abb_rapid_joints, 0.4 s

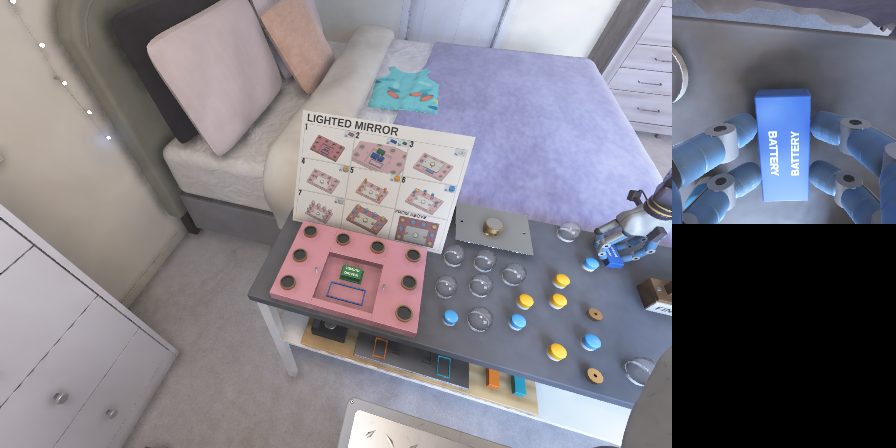R joints 28 71 59 0 50 56, 884 -348 24, 0 0 -100, 11 -99 0, 32, tips 19 -24 147, 18 24 147, -18 24 147, -18 -23 147. Torso joints 485. Base. Camera 247 211 672, 62 18 -76, 28 -96 0
MoveAbsJ [28.4,71.1,58.6,-0.1,50.2,55.5], vmax, fine, tool0;
g_MoveTo 32.4;
Set_thumb [18.5,-24.0,146.6];
Set_index [18.4,24.4,146.6];
Set_middle [-18.4,24.1,146.9];
Set_ring [-18.4,-23.5,146.6];
Set_torso [485.2];
Set_base [0.0,0.0,0.0];

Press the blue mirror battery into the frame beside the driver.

MoveAbsJ [25.7,60.7,70.3,-0.1,48.8,54.9], vmax, fine, tool0;
g_MoveTo 12.1;
Set_thumb [18.5,14.5,125.1];
Set_index [18.4,-26.7,113.3];
Set_middle [-18.4,-26.5,113.4];
Set_ring [-18.4,25.7,113.8];
Set_base [0.0,-0.1,0.0];
